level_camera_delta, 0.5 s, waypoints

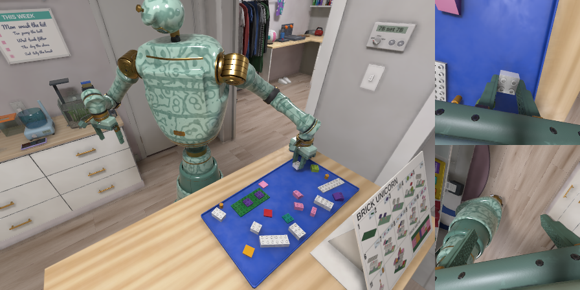R -538 538 796, 1 100 3, -95 0 32, 110. L 357 632 689, 1 100 0, -44 1 90, 30. Base. Camera 686, -2 60 80, 100 3 0

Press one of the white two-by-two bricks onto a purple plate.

R500500500 L343495387500486500470 B500500500
